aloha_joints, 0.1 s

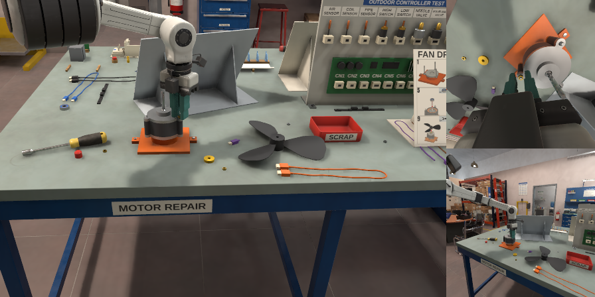R joints -39 84 108 92 -83 -73 147, 797 -69 988, 0 0 -100, 37 93 0, 19. Torso joints 565. Base. Camera -205 -300 1479, 86 9 -51, 12 -99 4
[-0.678, 1.461, 1.876, 1.598, -1.449, -1.269, 2.562, 0.20, 0.565, 0.000, 0.000, 0.000]

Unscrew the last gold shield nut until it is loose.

[-0.678, 1.461, 1.876, 1.598, -1.449, -1.270, 2.561, 0.00, 0.565, 0.000, 0.000, 0.000]
